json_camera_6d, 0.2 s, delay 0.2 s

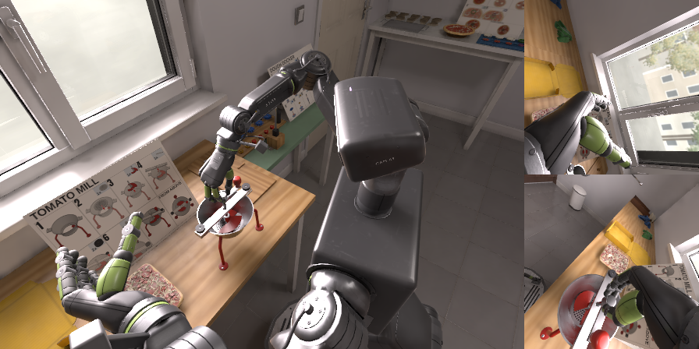R -112 60 824, 5 68 73, -62 60 -51, 14, tips 15 31 124, 24 57 125, 6 62 125, -10 43 56, -22 42 51. L -224 89 396, -29 -73 62, 89 -45 -11, 96, tips 15 12 123, 21 -106 124, 4 -106 125, -13 -107 122, -28 -104 102. Base. Camera 841, -3 -71 -70
{"right": {"position": [-0.112, 0.060, 0.824], "rotation": [0.780, 0.432, -0.452, -0.623, 0.595, -0.507], "gripper": 0.014, "thumb": [0.015, 0.031, 0.124], "index": [0.024, 0.057, 0.125], "middle": [0.006, 0.062, 0.125], "ring": [-0.010, 0.043, 0.056], "little": [-0.022, 0.042, 0.051]}, "left": {"position": [-0.224, 0.089, 0.396], "rotation": [-0.361, -0.513, -0.779, 0.885, -0.451, -0.112], "gripper": 0.096, "thumb": [0.015, 0.012, 0.123], "index": [0.021, -0.106, 0.124], "middle": [0.004, -0.106, 0.125], "ring": [-0.013, -0.107, 0.122], "little": [-0.028, -0.104, 0.102]}, "base": [0.000, 0.000, 0.000]}

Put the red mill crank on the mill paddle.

{"right": {"position": [-0.112, 0.067, 0.831], "rotation": [0.782, 0.431, -0.450, -0.621, 0.599, -0.506], "gripper": 0.000, "thumb": [0.019, 0.057, 0.113], "index": [0.021, 0.045, 0.120], "middle": [0.006, 0.049, 0.119], "ring": [-0.010, 0.043, 0.056], "little": [-0.021, 0.041, 0.051]}, "left": {"position": [-0.223, 0.089, 0.396], "rotation": [-0.359, -0.515, -0.779, 0.886, -0.451, -0.111], "gripper": 0.096, "thumb": [0.015, 0.012, 0.123], "index": [0.021, -0.106, 0.124], "middle": [0.004, -0.106, 0.125], "ring": [-0.013, -0.107, 0.122], "little": [-0.028, -0.104, 0.102]}, "base": [0.000, 0.000, 0.000]}
